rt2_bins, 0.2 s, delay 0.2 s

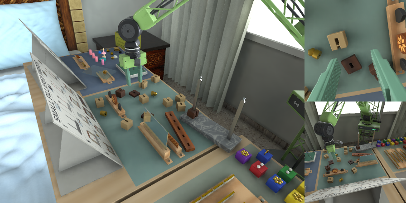R 983 -113 106, -5 9 -99, 86 51 0, 49. Base. Camera 957 686 585, -6 -80 -59, -100 4 4

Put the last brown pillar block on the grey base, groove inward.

0 136 121 120 140 132 82 136 128 128 128
